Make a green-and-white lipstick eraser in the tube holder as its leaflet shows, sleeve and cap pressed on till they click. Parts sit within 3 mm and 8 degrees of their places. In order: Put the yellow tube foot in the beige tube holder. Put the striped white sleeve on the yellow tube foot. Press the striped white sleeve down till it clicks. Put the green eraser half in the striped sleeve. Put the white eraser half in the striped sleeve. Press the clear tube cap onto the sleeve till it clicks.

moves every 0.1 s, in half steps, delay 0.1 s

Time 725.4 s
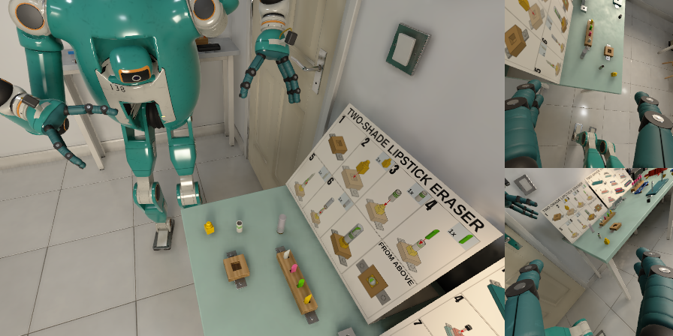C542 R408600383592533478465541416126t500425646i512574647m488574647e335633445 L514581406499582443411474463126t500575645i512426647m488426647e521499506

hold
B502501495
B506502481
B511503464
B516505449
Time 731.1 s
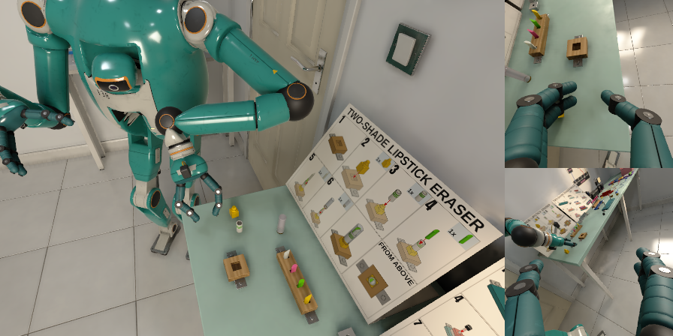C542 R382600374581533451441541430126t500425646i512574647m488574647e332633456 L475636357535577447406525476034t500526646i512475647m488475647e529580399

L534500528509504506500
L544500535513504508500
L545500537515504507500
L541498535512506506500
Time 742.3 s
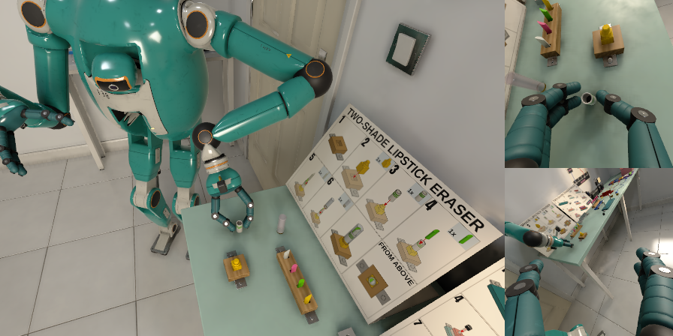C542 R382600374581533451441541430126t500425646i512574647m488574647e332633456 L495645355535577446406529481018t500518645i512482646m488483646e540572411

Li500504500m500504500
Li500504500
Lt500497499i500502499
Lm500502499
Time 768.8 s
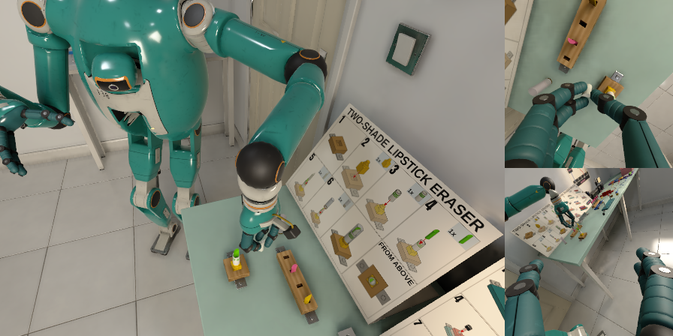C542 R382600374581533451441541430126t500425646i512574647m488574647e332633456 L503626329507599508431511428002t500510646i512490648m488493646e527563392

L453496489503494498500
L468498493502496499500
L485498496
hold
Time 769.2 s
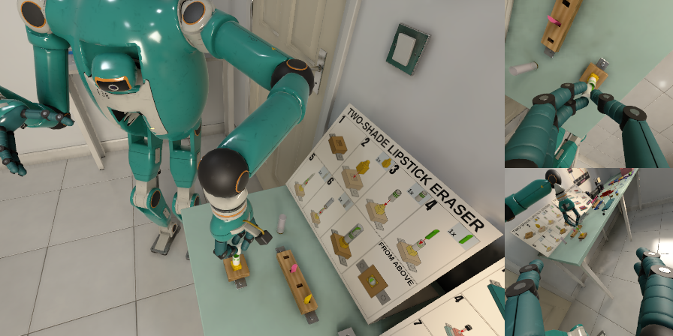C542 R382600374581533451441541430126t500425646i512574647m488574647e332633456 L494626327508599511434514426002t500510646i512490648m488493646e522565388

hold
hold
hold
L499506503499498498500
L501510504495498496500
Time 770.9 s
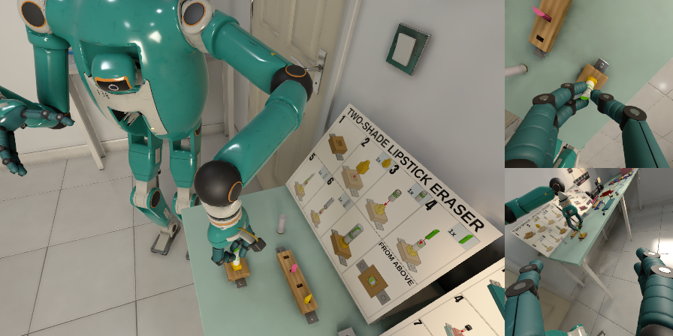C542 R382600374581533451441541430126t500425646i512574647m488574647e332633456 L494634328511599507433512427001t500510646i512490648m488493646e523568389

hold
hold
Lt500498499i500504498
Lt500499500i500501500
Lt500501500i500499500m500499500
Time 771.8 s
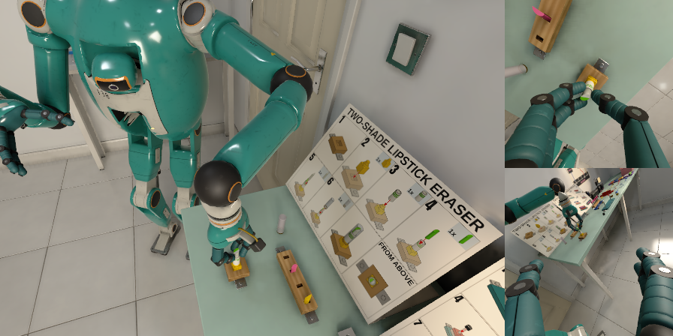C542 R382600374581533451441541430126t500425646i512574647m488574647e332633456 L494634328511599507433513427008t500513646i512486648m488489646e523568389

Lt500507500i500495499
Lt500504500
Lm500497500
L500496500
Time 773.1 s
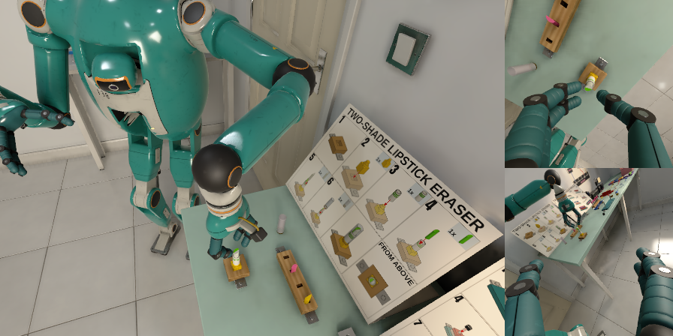C542 R382600374581533451441541430126t500425646i512574647m488574647e332633456 L494626328511599507433512427021t500520646i512481647m488482646e524564389

L502484503497500499500t500506500i500495500m500494500
L507474510495500496500t500505500
L514482524489496488500
L521494537482494481500
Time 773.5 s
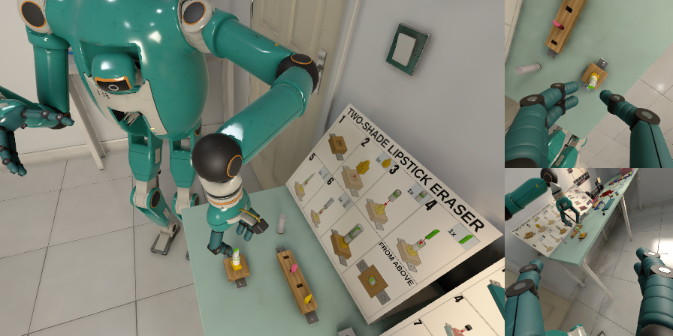C542 R382600374581533451441541430126t500425646i512574647m488574647e332633456 L496622330515599503434512426031t500525646i512477647m488477647e527561392

L527500542477494477500
L529500546476496475500
L528502548476496475500
L528502548476494475500
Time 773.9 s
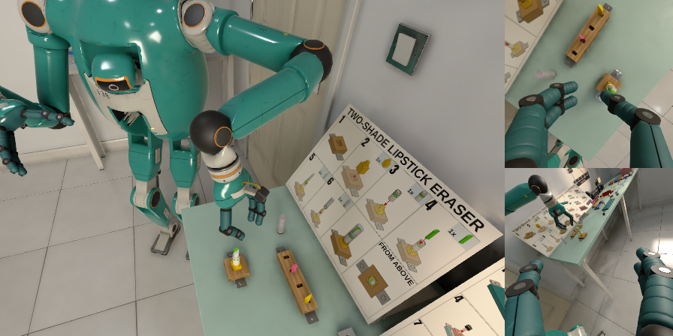C542 R382600374581532451441541430126t500425646i512574647m488574647e332633456 L502622340532593485439509421031t500525646i512477647m488476647e535557401

L527502547476494475500
L527504547476494475500
L530504547476494475500
L530506547476494475500
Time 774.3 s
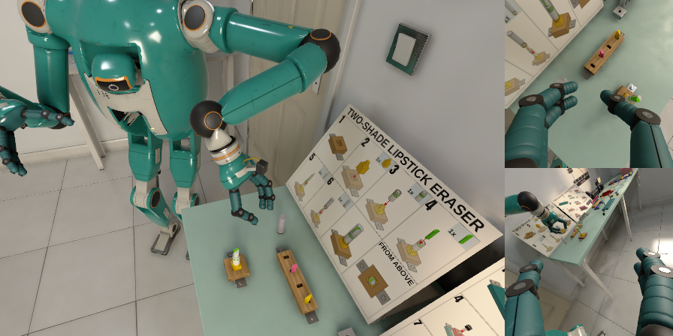C542 R382600374581533451441541430126t500425646i512574647m488574647e332633456 L509622350550581470444504418031t500525646i512477647m488476647e540554408

L529522546478494479500
L528538544484496484500
L520540532492498491500
L512532518
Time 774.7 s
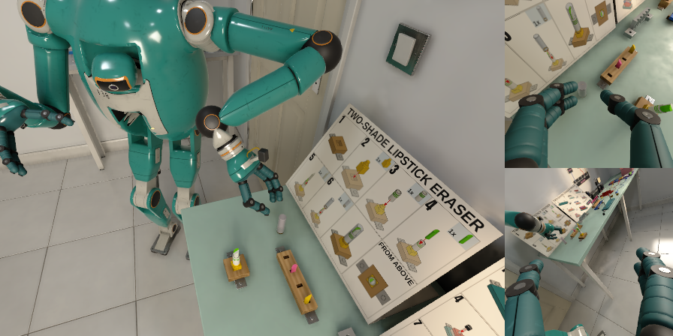C542 R382600374581533451441541430126t500425646i512574647m488574647e332633456 L515628359560571462446500416031t500525646i512477647m488476647e542557412

L505518507
hold
L500500500
hold
L502502499
L507510495502500499500e495500493
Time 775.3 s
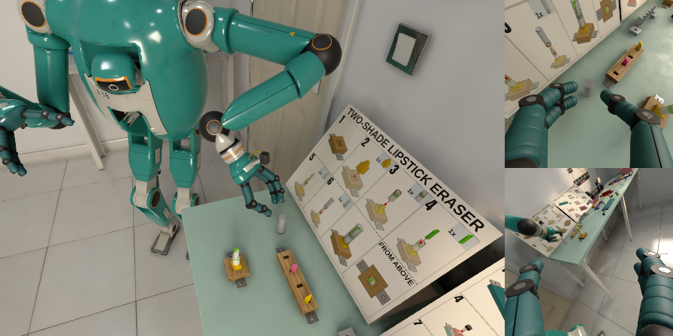C542 R382600374581533451441541430126t500425646i512574647m488574647e332633456 L516631360560571462446500416031t500525646i512477647m488476647e542558412

L513522494
L515528490499498498500
L519532489
L516530491
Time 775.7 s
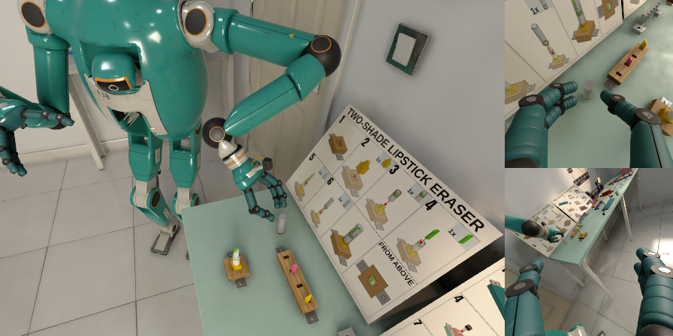C542 R382600374581533451441541430126t500425646i512574647m488574647e332633456 L519636358561570463447501415031t500525646i512477647m488476647e541560411

L514522493
L510518493
L508514494
L506508498
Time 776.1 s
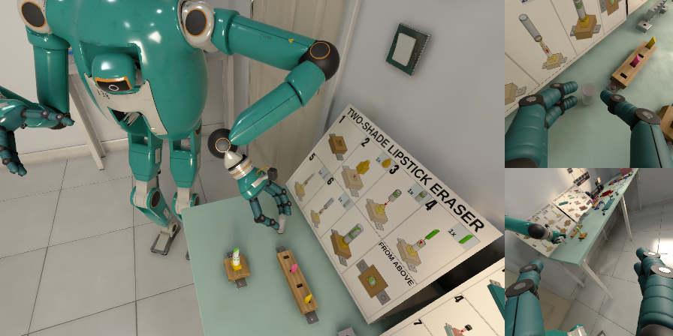C542 R382600374581533451441541430126t500425646i512574647m488574647e332633456 L522641356561570463447501415031t500525646i512477647m488476647e541562411

hold
L500500500
Lt500495500i500505500m500504500
Lt500494500i500506500m500505500
Lt500494500i500506500
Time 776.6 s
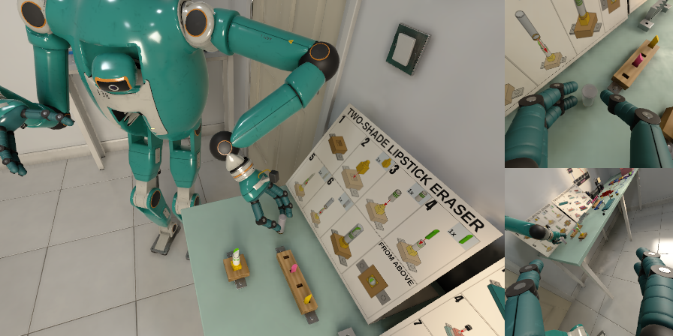C542 R382600374581533451441541430126t500425646i512574647m488574647e332633456 L522641356561570463447501415028t500523646i512478647m488478647e541562412

Lt500494500i500506500m500505500
Lt500494500i500506500m500505500
Lt500494500i500506500m500505500
Lt500499499i500503499m500505500
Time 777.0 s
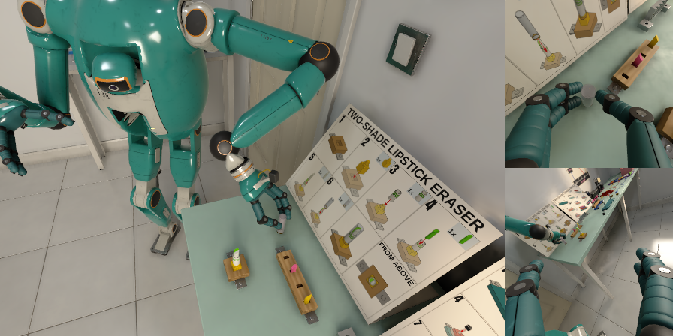C542 R382600374581533451441541430126t500425646i512574647m488574647e332633456 L522641356561570463447501415015t500516646i512485647m488483647e541562412

Lt500496498i500504498m500502499
Lt500490496i500508497m500506498
Lt500483493i500512495m500509496
Lt500482492i500513495m500511495
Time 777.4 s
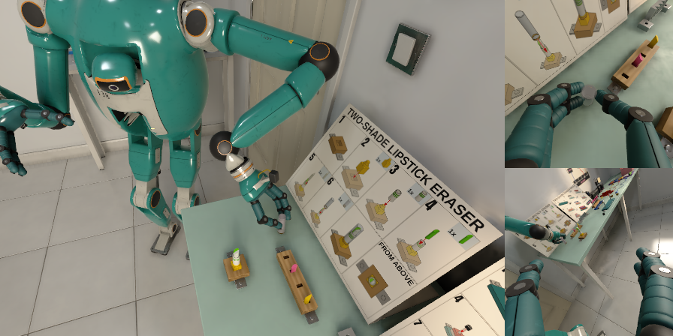C542 R382600374581533451441541430126t500425646i512574647m488574647e332633456 L522641356561570463447501415013t500515646i512486647m488485647e541562412

hold
Lt500484493i500514495m500512496
Lm500512496
hold
L499498498
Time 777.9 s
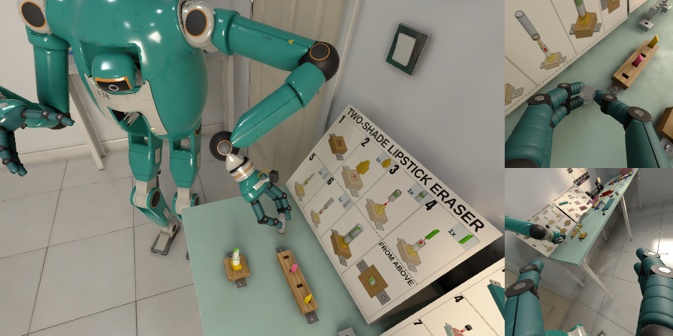C542 R382600374581533451441541430126t500425646i512574647m488574647e332633456 L522641356561570463447501415011t500514645i512486647m488485646e541562412

L498482497
L494464495
L488442489503504501500
L481428479503510501500
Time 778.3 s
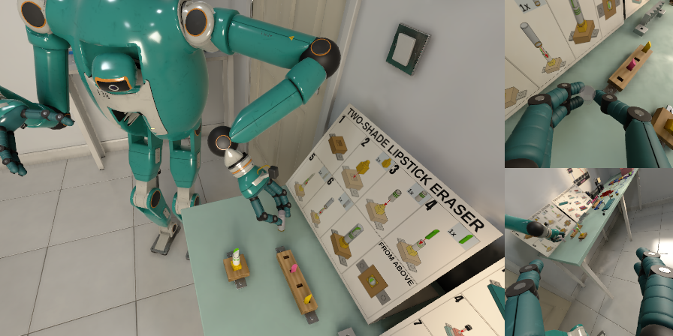C542 R382600374581533451441541430126t500425646i512574647m488574647e332633456 L521634355560570462446501416011t500514645i512486647m488485646e542558412

L466428465503518501500
L453440452504526502500
L448460449505532504500
L448480446505534504500
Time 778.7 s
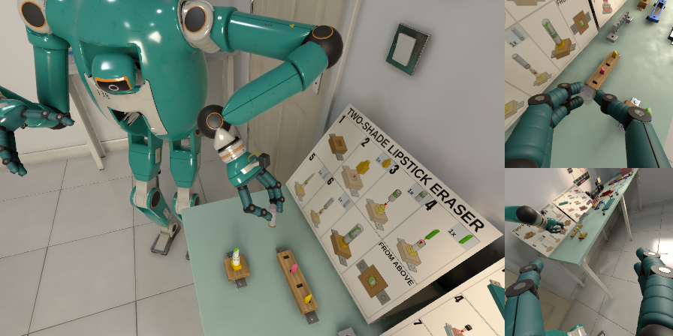C542 R382600374581533451441541430126t500425646i512574647m488574647e332633456 L511621345552572454432503427011t500514645i512486647m488485646e541553410

L448490446507534503500
L446492447507534503500
L452492451504532502500
L459492458502528503500
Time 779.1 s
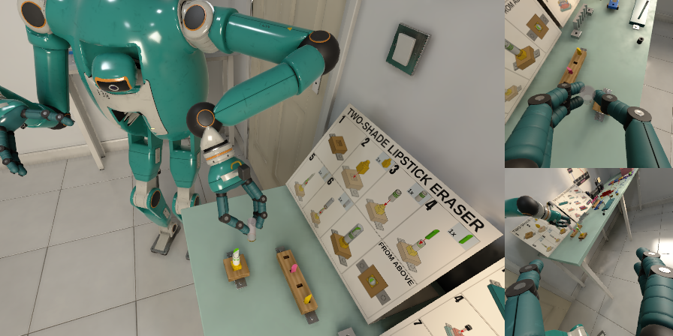C542 R382600374581533451441541430126t500425646i512574647m488574647e332633456 L499619333538575446415504447011t500514645i512486647m488485646e538556405

L470494470502522503500
L479496480501514502500
L490498490500506500500
hold
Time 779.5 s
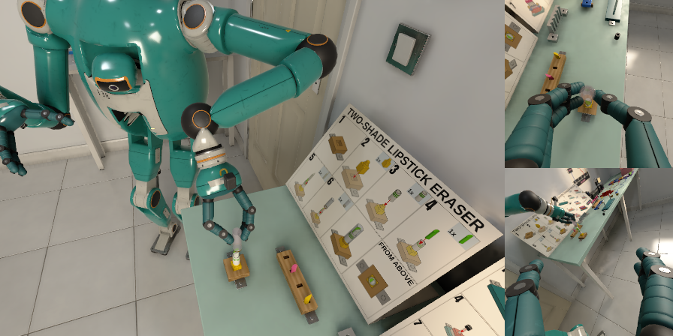C542 R382600374581533451441541430126t500425646i512574647m488574647e332633456 L494618329530577443410504457011t500514645i512486647m488485646e537556403

hold
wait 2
L501506502501500502500
L501510504501500504500e502492503
L501516504501500504500
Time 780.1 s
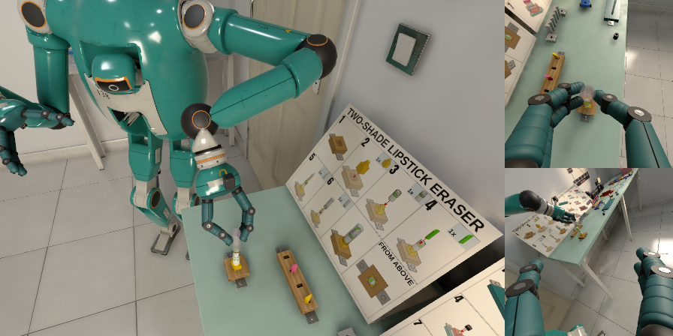C542 R382600374581533451441541430126t500425646i512574647m488574647e332633456 L494619329530577444410503457011t500514645i512486647m488485646e537556403

L501520502
L500524500
L500524500
L500518500
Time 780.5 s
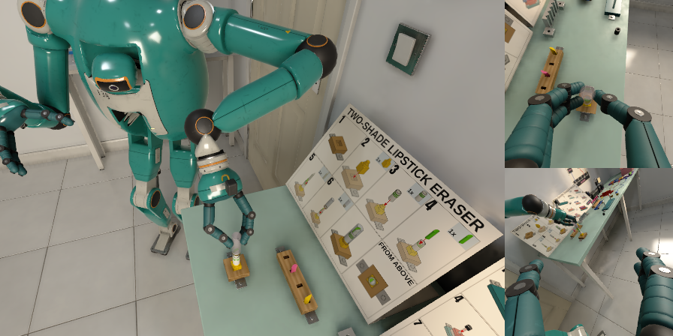C542 R382600374581533451441541430126t500425646i512574647m488574647e332633455 L494623329528578444410502457011t500514645i512486647m488485646e537558403

L500512500
L500512500
L500518500
L500520500t500485494m500513495
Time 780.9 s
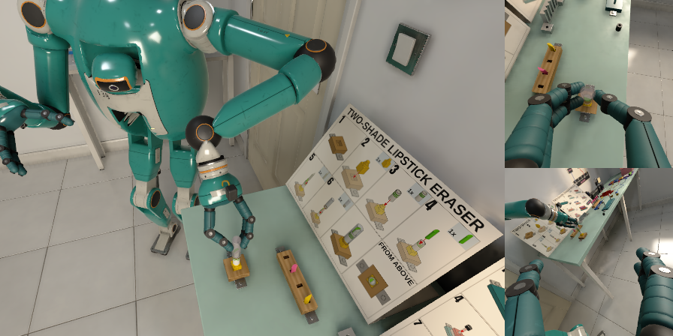C542 R382600374581533451441541430126t500425646i512574647m488574647e332633455 L494627329528578444410502457011t500514645i512486647m488485646e536559403

L500518500
L500516500
L500516500
L500516500
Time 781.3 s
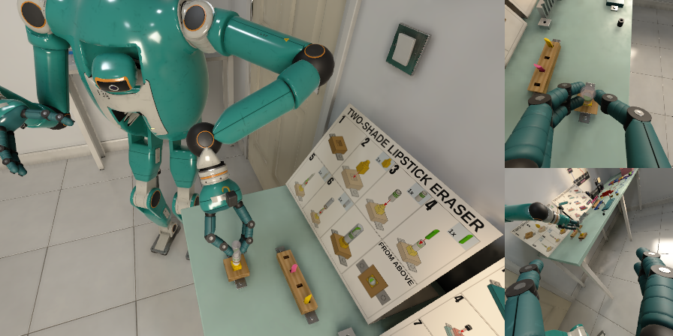C542 R382600374581533451441541430126t500425646i512574647m488574647e332633455 L494631329528578444410502457011t500514645i512487647m488485646e536562403

L500516500
L500512500
L500510500
hold
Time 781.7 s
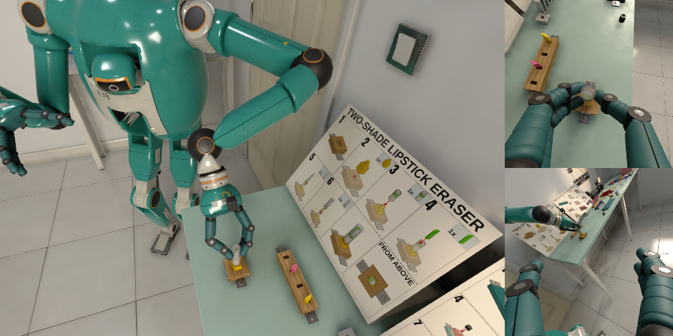C542 R382600374581533451441541430126t500425646i512574647m488574647e332633455 L494634329528578444410502457011t500514645i512487647m488485646e536563402

hold
hold
L500502500
L500504500
L500508500
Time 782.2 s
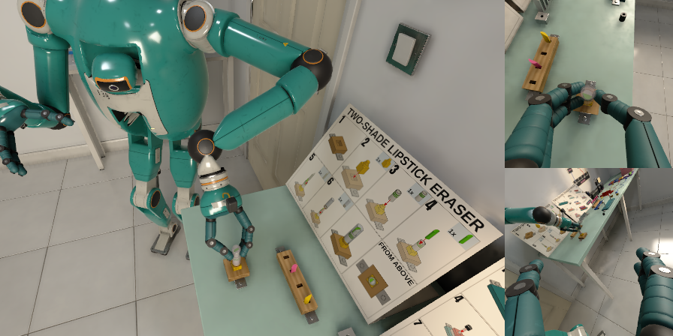C542 R382600374581533451441541430126t500425646i512574647m488574647e332633456 L494634329528577444410502457011t500514645i512487647m488485646e536564402

L500512500
L500516500
L501518502
L501518502
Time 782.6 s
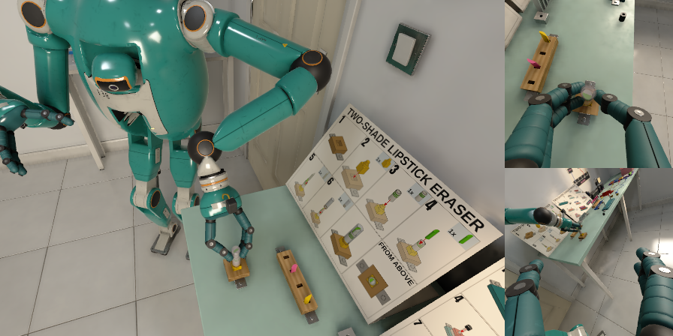C542 R382600375581533451441541430126t500425646i512574647m488574647e332633456 L494635329528577443410502457011t500514645i512487647m488486646e535564402

L501520502
hold
L501518502t500484493m500511496
L501512502
L501508502
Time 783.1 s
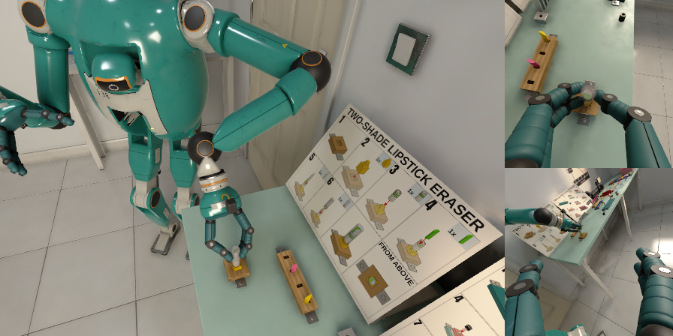C542 R382600375581533451441541430126t500425646i512574647m488574647e332633456 L494635329529577443410502457011t500514645i512487647m488485646e535565402

L501504502
L501498502
L501496502
L502494499
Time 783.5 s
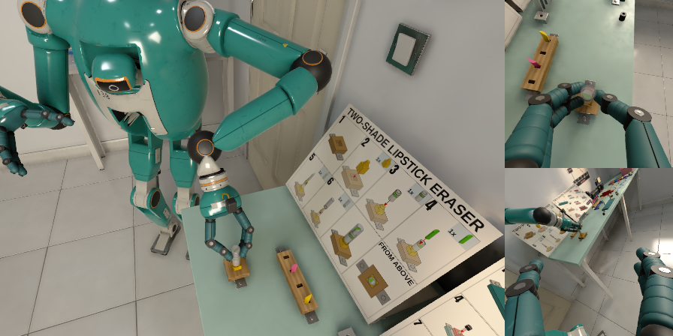C542 R382600374581533451441541430126t500425646i512574647m488574647e332634455 L494634329528578444410502457011t500514645i512487647m488485646e536564402

L502492499
L500490500
hold
hold
